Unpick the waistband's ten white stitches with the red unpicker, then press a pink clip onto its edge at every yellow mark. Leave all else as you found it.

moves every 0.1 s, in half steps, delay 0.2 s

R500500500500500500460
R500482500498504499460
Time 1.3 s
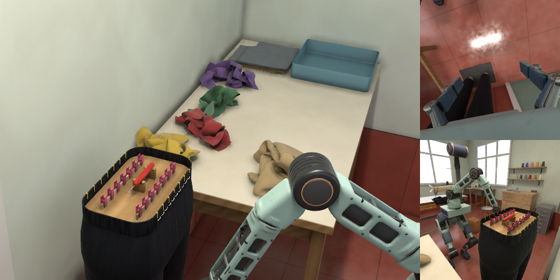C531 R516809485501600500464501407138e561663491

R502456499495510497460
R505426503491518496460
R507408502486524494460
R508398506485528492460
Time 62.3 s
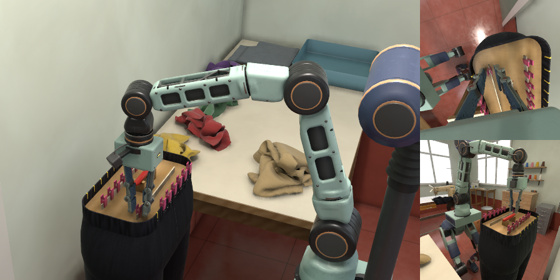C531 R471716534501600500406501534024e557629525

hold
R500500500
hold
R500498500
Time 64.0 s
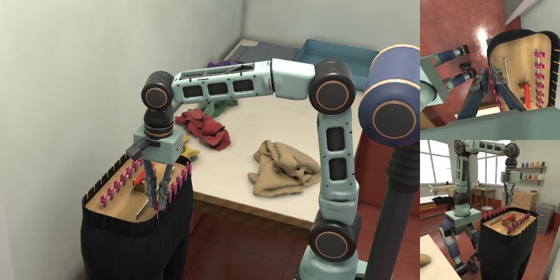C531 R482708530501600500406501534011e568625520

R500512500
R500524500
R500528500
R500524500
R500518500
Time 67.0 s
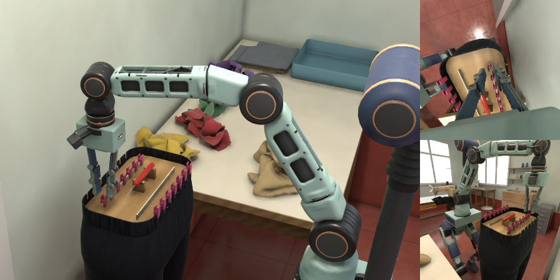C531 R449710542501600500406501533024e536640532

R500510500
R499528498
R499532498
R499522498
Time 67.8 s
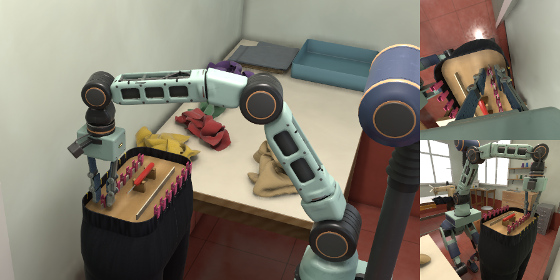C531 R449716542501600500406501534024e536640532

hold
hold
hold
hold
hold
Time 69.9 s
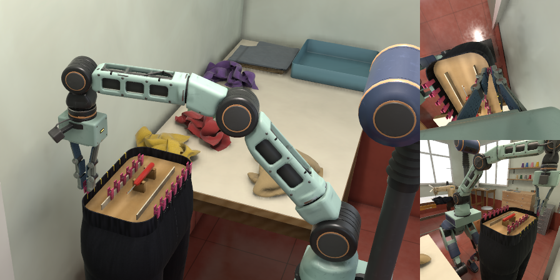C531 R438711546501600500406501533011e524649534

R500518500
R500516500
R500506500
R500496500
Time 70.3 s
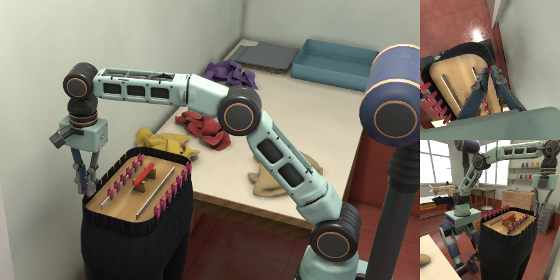C531 R438713546500600500406500534011e525649534

R500494500500500500500
hold
hold
R500494500500500500513
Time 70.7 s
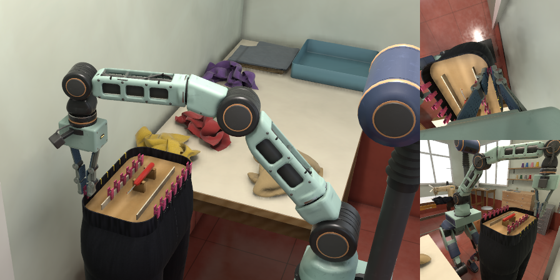C531 R438713546501600500406501534011e525649534

hold
hold
hold
R501498502
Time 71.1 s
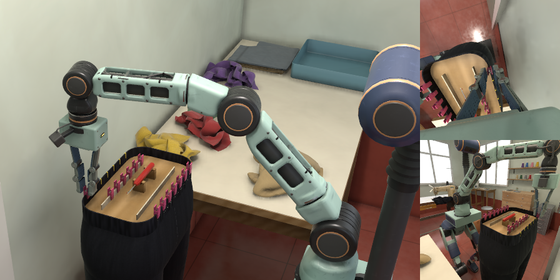C531 R438712546500600500406500534024e525649534

R503484510
R511472518
R543480519
R572496517
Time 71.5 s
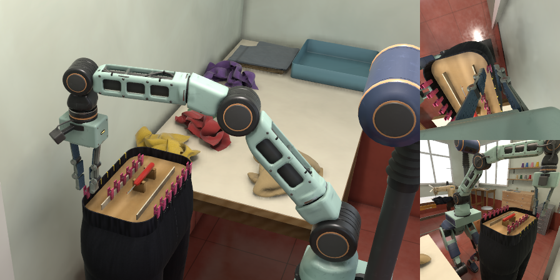C531 R439709548500600500406500534024e525648534

R570510511
R542516502
R516512497
R506504498
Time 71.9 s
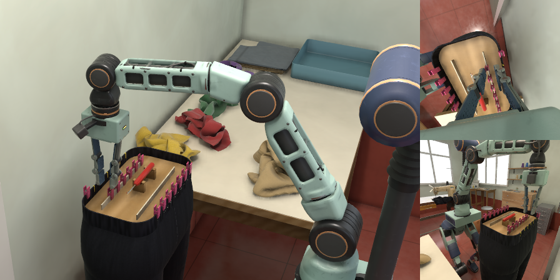C531 R452710550500600500406500534024e538639534

hold
hold
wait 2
R498520501
R498536501
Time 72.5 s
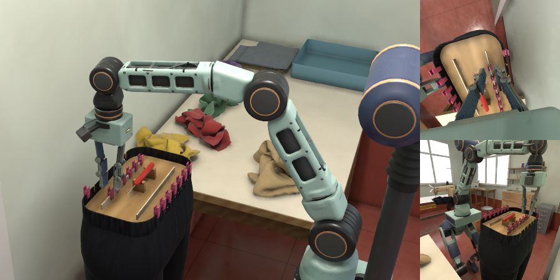C531 R452710550500600500406500534024e538638533

R500530500
R500512500
R500502500
R500502500
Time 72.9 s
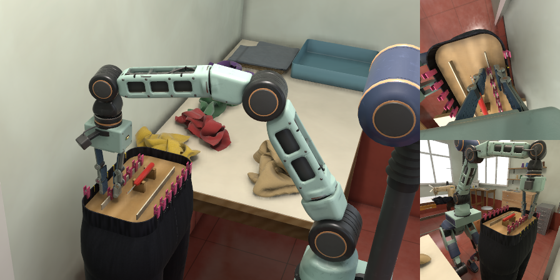C531 R452715550501600500406501534024e538639534

R500500500500500500476
hold
R500500500
hold
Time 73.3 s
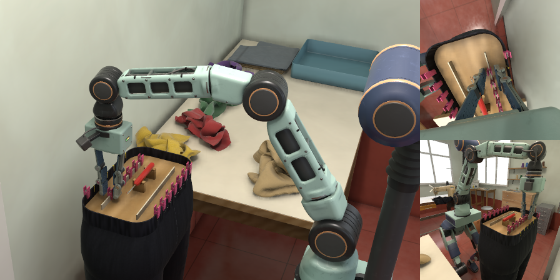C531 R452716550500600500406500534013e538639534

R500498500
R500482500
R496464501
R479460508
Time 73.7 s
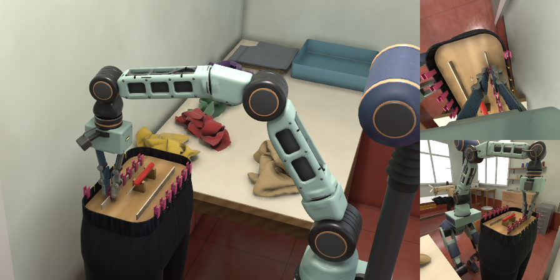C531 R452715550501600500406501534011e538639534

R461470516
R453486518
R456496515
R472502510
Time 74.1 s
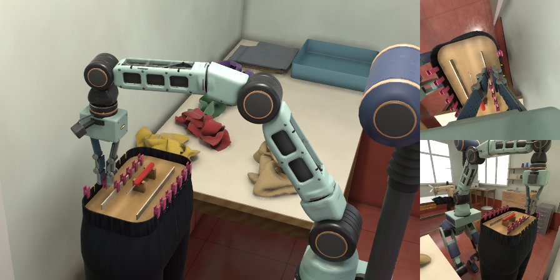C531 R445707553501600500406501533011e531644535

R485506506
hold
hold
hold
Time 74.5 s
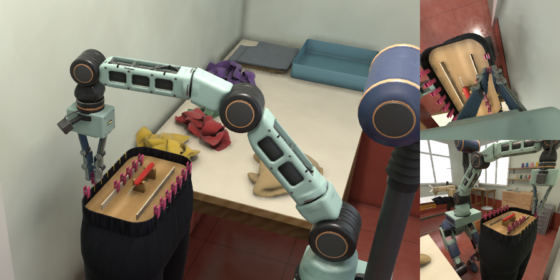C531 R441708554501600500406501534011e526648536

R500512500
R499524498e502500508
R500528500
R500524500
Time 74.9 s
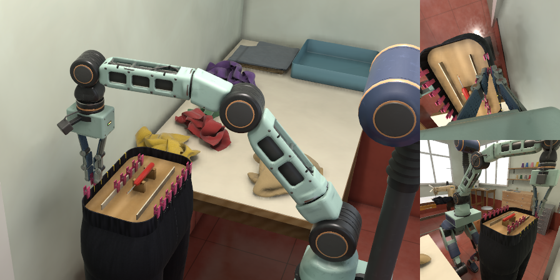C531 R441711554501600500406501534011e527648537

R500516500
R500516500
R500506500
R500498500
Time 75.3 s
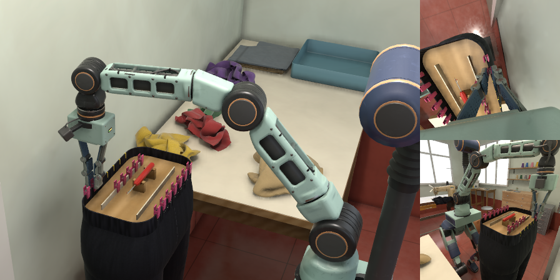C531 R441713554500600500406500534011e528647537

R500494500
hold
hold
R500494500500500500513
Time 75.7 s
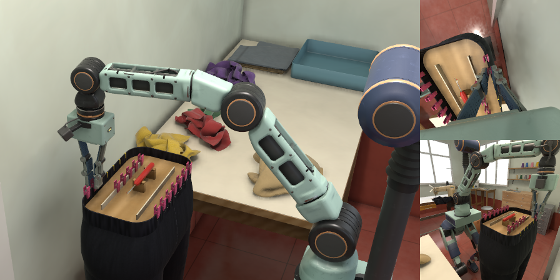C531 R441713554501600500406501534011e527648537

hold
hold
hold
R501500502
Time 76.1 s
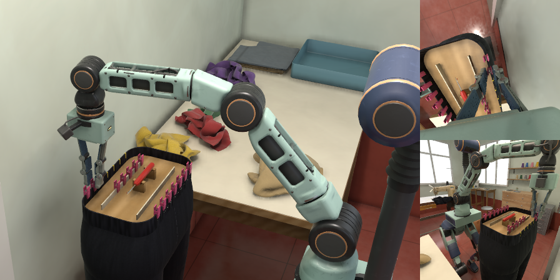C531 R441711554500600500406500534024e527648537

R503484510
R511470518
R543480519
R572498517
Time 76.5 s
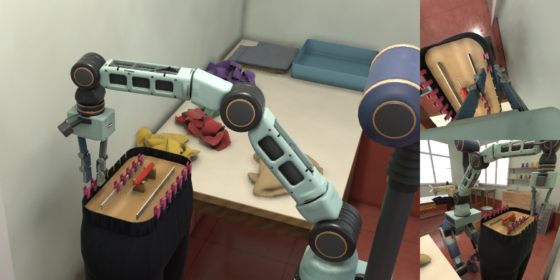C531 R442708556501600500406501534024e527648538

R567510510
R542516502
R516512497
hold
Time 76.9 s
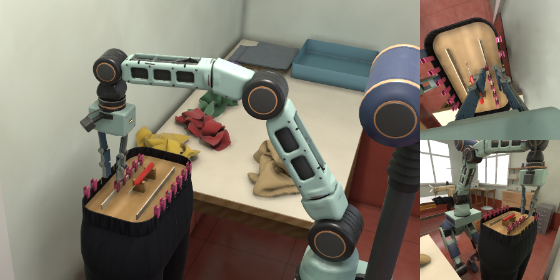C531 R454710558500600500406500534024e540638537

R500500500
hold
R500504500
R500520500
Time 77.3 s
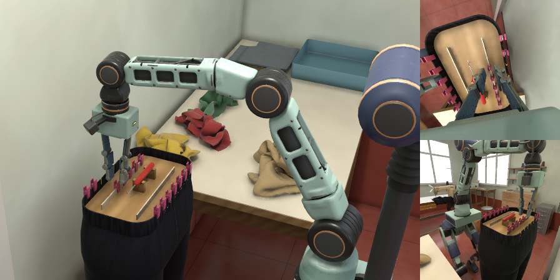C531 R455710558501600500406501534024e540638536

R500534500
R500528500
R498512501
R500504500
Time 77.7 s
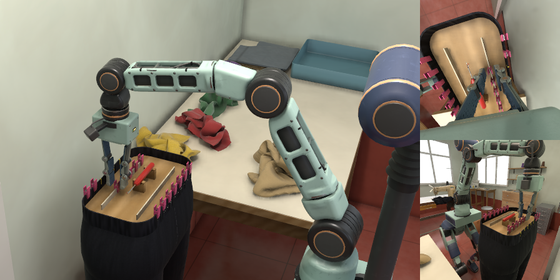C531 R455715558501600500406501534024e540638537

hold
hold
R500500500500500500476
hold
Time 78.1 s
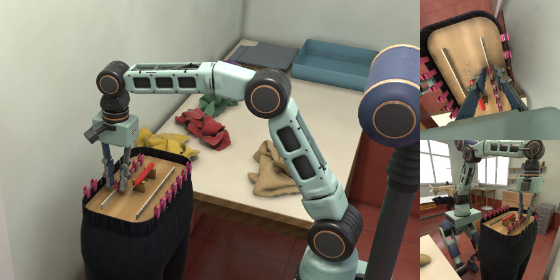C531 R455716558501600500406501534024e540638537

hold
hold
R500496500
R500482500
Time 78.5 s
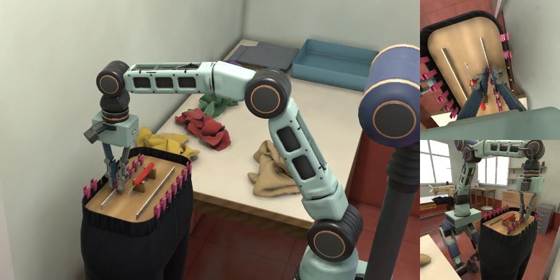C531 R455716558501600500406501534011e540639537

R496466501
R479462508
R461468516
R453484518
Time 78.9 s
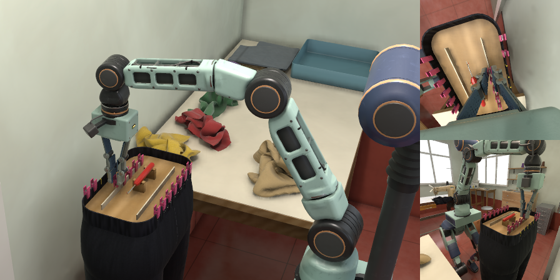C531 R453710559500600500406500534011e538639537

R456496515
R472502510
R485504506
R496502501
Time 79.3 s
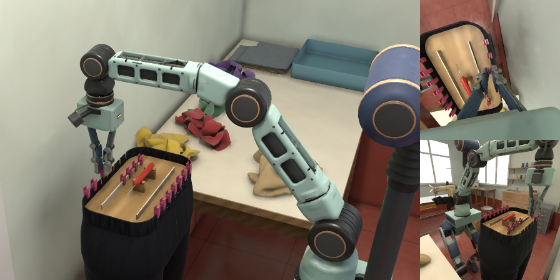C531 R444708562501600500406501534011e529647539

hold
hold
hold
R500514500
R499526498
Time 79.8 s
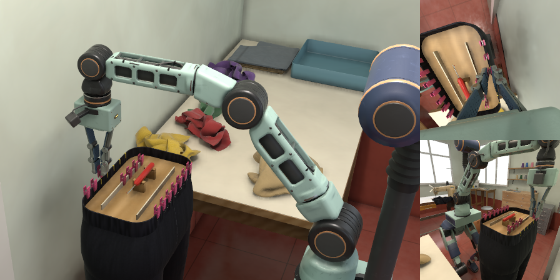C531 R444708562501600500406501534011e528648540

R498528501
R500524500
R500518500
R500516500
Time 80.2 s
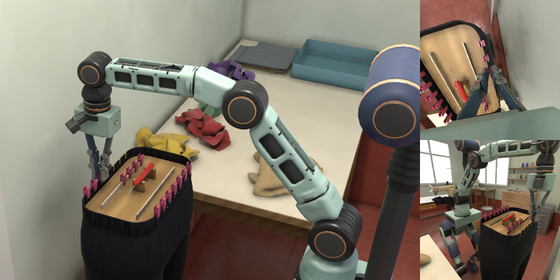C531 R444713562500600500406500534011e529647540

R498508501
R500498500
R500494500
hold
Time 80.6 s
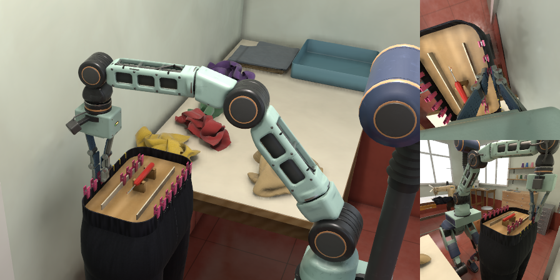C531 R444713562501600500406501534011e529647539

hold
R500494500500500500513
hold
hold
hold
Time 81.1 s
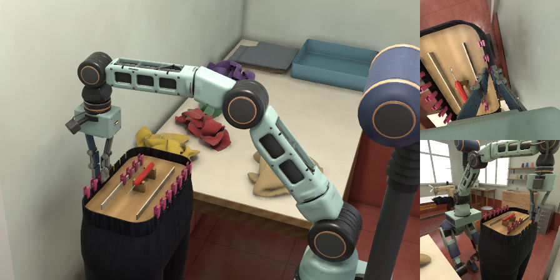C531 R444712562501600500406501534020e529647539

R501500502
R503484510
R511470518
R543480519
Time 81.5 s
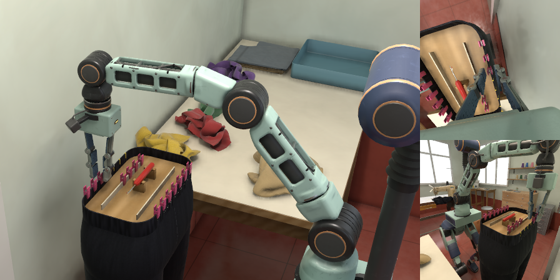C531 R444710563501600500406501534024e528647540

R572496517
R570510511
R542516502e541474498
R516512497
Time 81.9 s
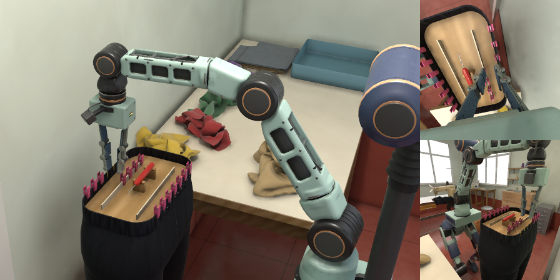C531 R456709566500600500406500534024e539639539

hold
hold
R500500500
hold
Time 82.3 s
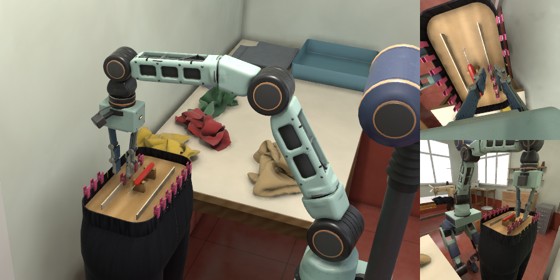C531 R458710566501600500406501534024e541638539

R500510500
R500528500
R500534500
R500522500
hold
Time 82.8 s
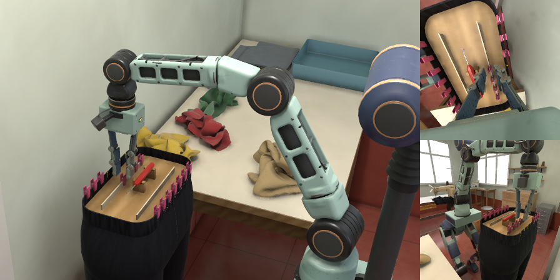C531 R458714566501600500406501534024e541638539

hold
R500500500500500500476
hold
hold
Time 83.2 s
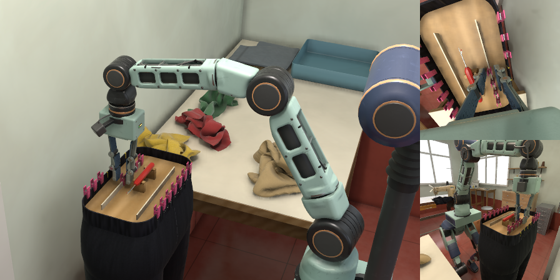C531 R458716566501600500406501534024e541638539

hold
hold
hold
R500498500
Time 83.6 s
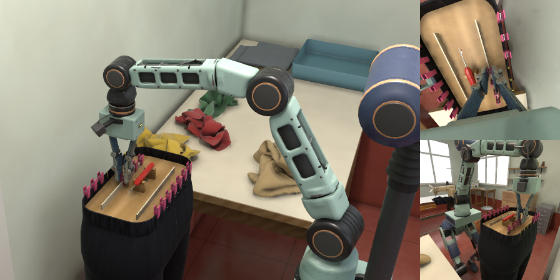C531 R458716566501600500406501534011e541639539

R500482500
R497466503
R479460508
R462470513
R453484518
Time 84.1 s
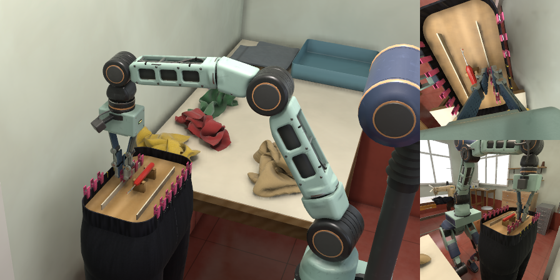C531 R456709567501600500406501534011e539640540

R456496515
R472504510
R485506504
hold
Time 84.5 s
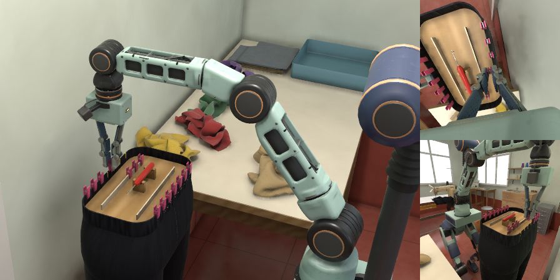C531 R448708570501600500406501534011e530647543

hold
hold
R500512500
R498524501
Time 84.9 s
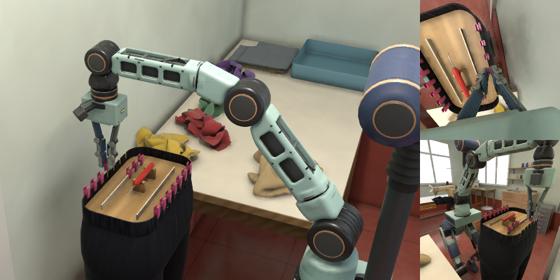C531 R447708570501600500406501534011e530648543

R498528501
R500524500
R500518500
R500516500
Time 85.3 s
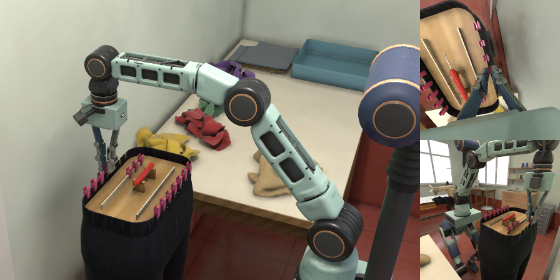C531 R447713570501600500406501534011e530647543

R500508500
R500498500
R500496500
hold
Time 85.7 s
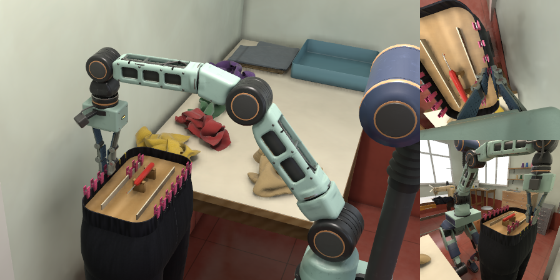C531 R447713570501600500406501534011e530647543

hold
R500496500500500500513
hold
hold
